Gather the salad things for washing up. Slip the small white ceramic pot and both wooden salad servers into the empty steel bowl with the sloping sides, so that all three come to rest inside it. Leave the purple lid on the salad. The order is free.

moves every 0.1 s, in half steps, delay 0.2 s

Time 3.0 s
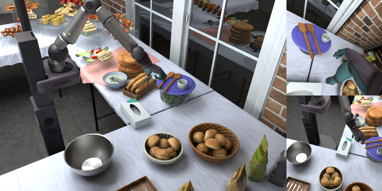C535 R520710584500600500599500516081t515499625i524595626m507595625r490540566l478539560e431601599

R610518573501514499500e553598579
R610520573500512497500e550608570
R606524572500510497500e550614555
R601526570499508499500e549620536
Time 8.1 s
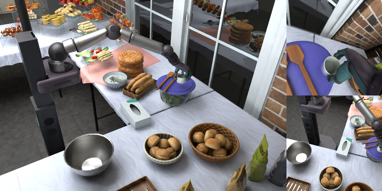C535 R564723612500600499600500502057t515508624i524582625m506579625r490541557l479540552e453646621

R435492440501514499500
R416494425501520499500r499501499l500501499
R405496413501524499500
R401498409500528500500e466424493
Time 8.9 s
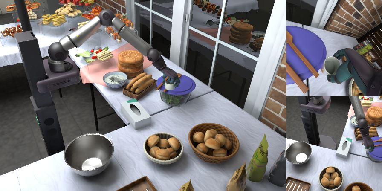C535 R543722592501600501598499482057t515508625i524582626m506579625r490542556l478542551e444624620

R398504406501536499500
R398504406501536499500
R398504406501536499500
R397504407500536500500
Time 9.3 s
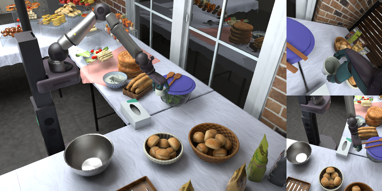C535 R524723573503600502591498459057t515508625i524582626m506579625r490542556l478542551e439614614

R397504407500534500500e469452406
R397504407501534499500
R398504406501534499500t502511499r500501500
R400504407501536499500e465472410
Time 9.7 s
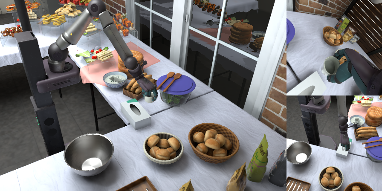C535 R506724557504600501581498441057t515508625i524582626m506579625r490542556l478542551e435605601

R400504410501536499500e469480431
R400504410501536499500e469484436
R398504409501536499500e462484429
R397504407501536499500
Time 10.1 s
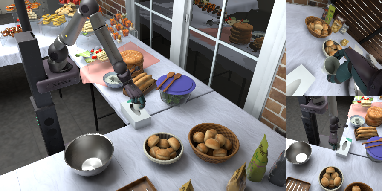C535 R491725543505600501568497427057t515509624i524582626m506579625r490543556l478542551e428599583

R397504407501534499500e456490424
R397504407501534499500e455492427
R400504407501536499500e451496428
R400504407501536499500e452498433
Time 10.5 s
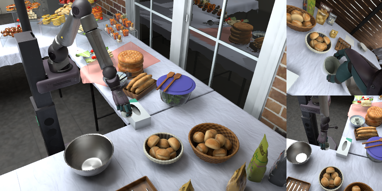C535 R472726524507600501548498413057t515509624i524582626m506579625r490543556l478542551e421596570

R398504409501536499500e453500440
R398506409501534499500e452502438
R400510410501534499500e452508438
R400514410501532499500e447512432
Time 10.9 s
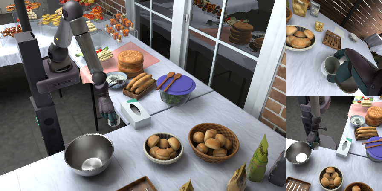C535 R455727508508600500528498404057t515509624i524582626m506579625r490543556l478542551e413596558

R401520412501532499500e450518432
R402524410501530499500e455524435
R406532415501526499500e462530437
R413536422499522499500e466534439
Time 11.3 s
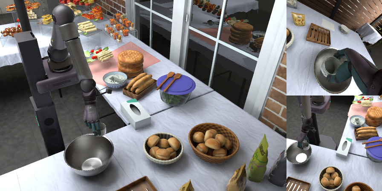C535 R438730492509600500509499400057t515509624i524582626m506579625r490543556l478542551e404598546

R429536437499516499500e471534448
R448530455500512500500e477528459
R470518476e487518477
Re493508490
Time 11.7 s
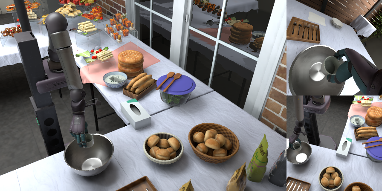C535 R424736478510600499497500400057t515509624i524582626m506579625r490543556l478542551e398603535

hold
hold
hold
hold
hold
